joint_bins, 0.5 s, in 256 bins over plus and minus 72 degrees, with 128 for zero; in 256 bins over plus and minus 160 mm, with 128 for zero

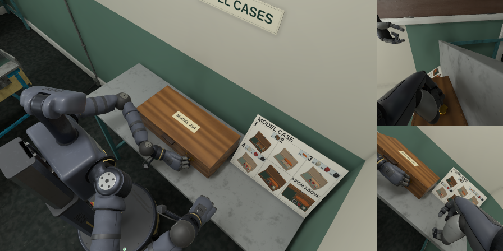R joints 104 138 -79 128 110 -69 -20, 251 -490 202, 17 3 -98, 97 17 17, 17, tips 15 24 124, 15 69 125, 6 44 74, -10 41 66, -21 39 59. L joints 68 -3 -101 104 -3 -52 20, 410 -263 49, 79 -28 -54, 22 96 -18, 0, tips 21 -44 80, 17 -47 124, 6 -44 74, -10 -40 67, -22 -39 60. Torso joints 607. Base. Camera 22 -646 1122, 42 41 -81, 71 -71 0

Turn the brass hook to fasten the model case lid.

128 128 128 128 128 128 128 45 128 128 128 128 128 128 128 128 128 128 128 128 128 128 128 131 132 132 136 133 125 124 0 128 128 128 128 128 128 128 128 128 128 128 128 128 128 128 128 128 128 128
